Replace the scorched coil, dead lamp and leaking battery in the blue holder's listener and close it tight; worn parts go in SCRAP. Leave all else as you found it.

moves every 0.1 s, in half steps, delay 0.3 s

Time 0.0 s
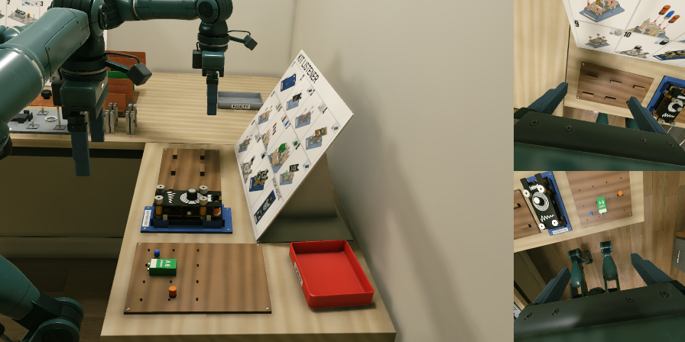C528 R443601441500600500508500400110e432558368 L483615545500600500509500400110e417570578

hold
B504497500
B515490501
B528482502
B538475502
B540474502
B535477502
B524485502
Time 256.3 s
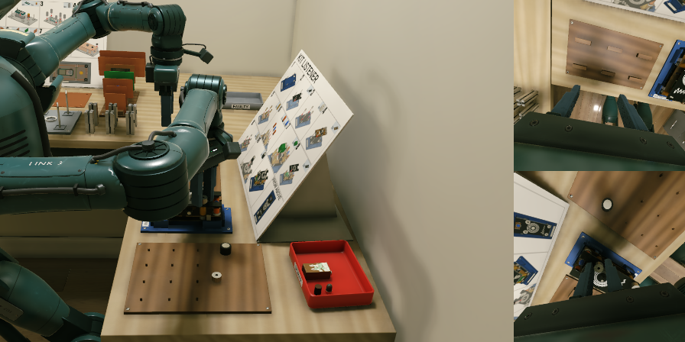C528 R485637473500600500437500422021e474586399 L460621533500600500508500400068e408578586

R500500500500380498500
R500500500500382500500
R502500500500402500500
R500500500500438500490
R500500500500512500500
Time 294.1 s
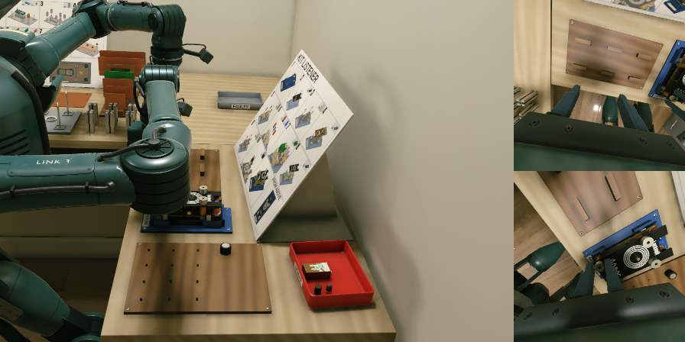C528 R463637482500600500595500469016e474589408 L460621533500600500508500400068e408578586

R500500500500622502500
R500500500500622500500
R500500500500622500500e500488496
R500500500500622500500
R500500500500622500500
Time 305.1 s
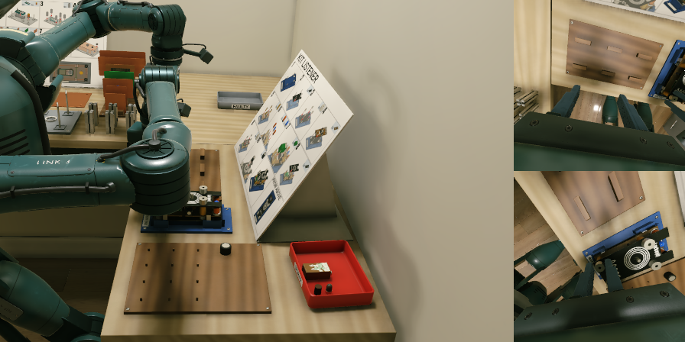C528 R463638482500600499598500481021e474589408 L460621533500600500508500400068e408578586

R498498500500612500500
R498498500500612500500
R498498500500612500500
R498498500500612500500
R498498500500612500500
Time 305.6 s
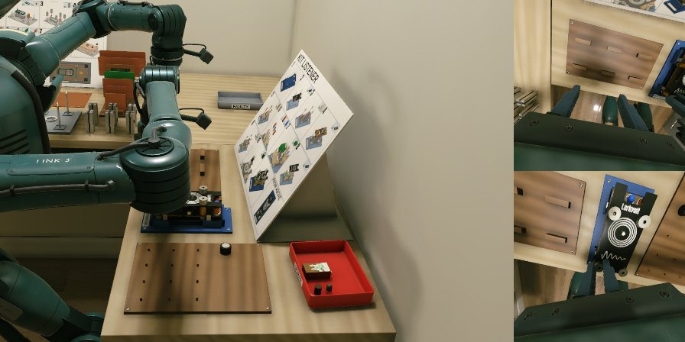C528 R463638482500600500543500410014e474588408 L460621533500600500508500400068e408578586

R498498500500610500500e498484500
R498498500500612502500
R498498500500608502500
R498498500500594500500
R498498500500580500500
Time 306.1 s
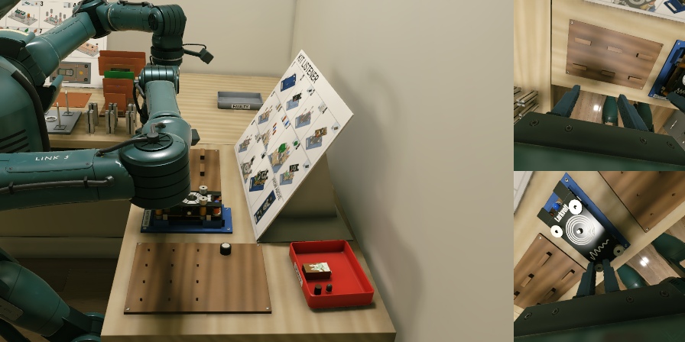C528 R463638482500600500445500416014e474586407 L460621533500600500508500400068e408579586

R498498500500572500500
R498498498500572500500
R498498498500572500500
R498498498500570500500
R498498500500570500500
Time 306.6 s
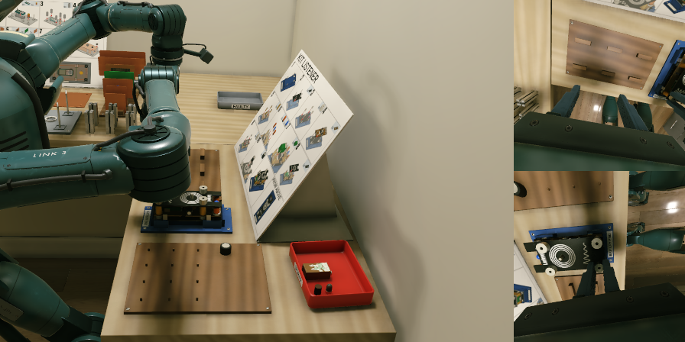C528 R463638482500600500401500484014e473584407 L460621533500600500508500400068e408579586

R498498500500570502500
R498498500500570502500
R498498498500570500500
R498498498500570500500
R498498500500570502500
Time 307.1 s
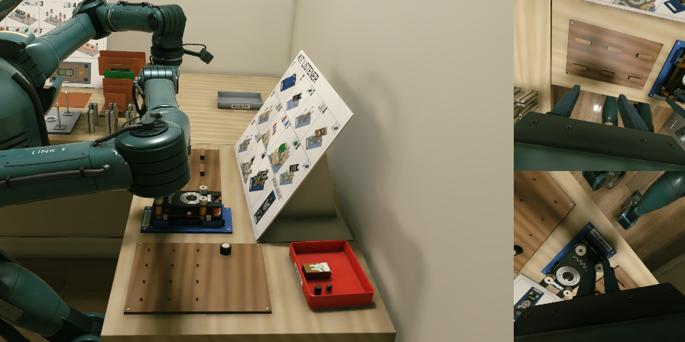C528 R463638482501600501412500548014e473582407 L460621533500600500508500400068e408579586

R498498500500572502500
R498498500500572502500
R498498500500570500500
R498498500500568500500
R498498500500552502500
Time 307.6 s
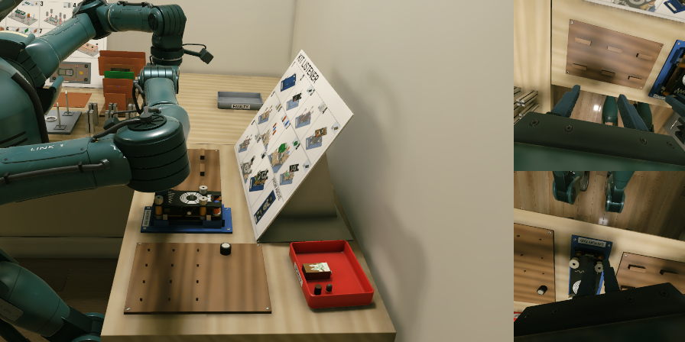C528 R463638482501600500459500591014e473580407 L460621533500600500508500400068e408579586

R498498500500536502500
R498498500500526500500
R500500500500496500500
hold
hold
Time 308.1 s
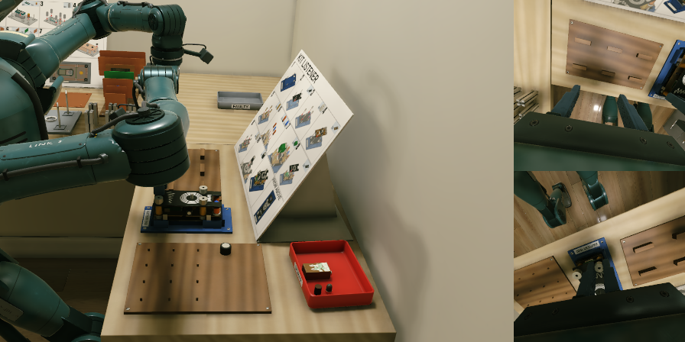C528 R463638482501600500508500600014e473578407 L460621533500600500508500400068e408579586

hold
hold
R500500500500500500510
R500496500500496502508
R500478500500474502500
R504462496500446500500
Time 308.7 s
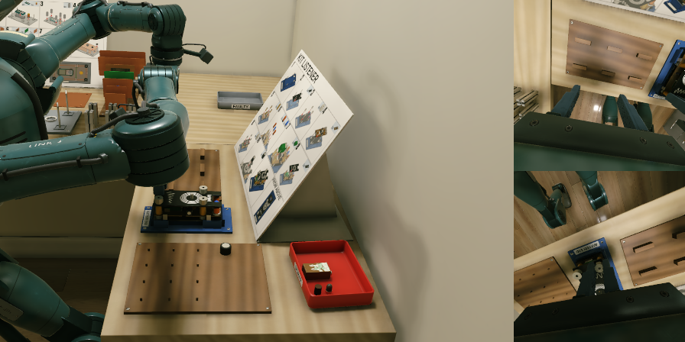C528 R463638482501600500507500600014e473578407 L460621533500600500508500400068e408579586

R518462484500420500500
R535474469500400500508
R547488457500392500500
R551496451500390500500
R553500449500388500500
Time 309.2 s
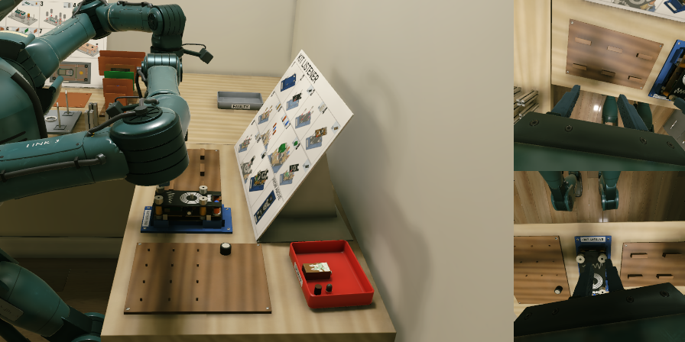C528 R465632480500600500471500596022e473577406 L460621533500600500508500400068e408579586

R555500449502388500500
R557500449500390500500
R555500451500390498500
R553502451500388498500
R551506453500388500500
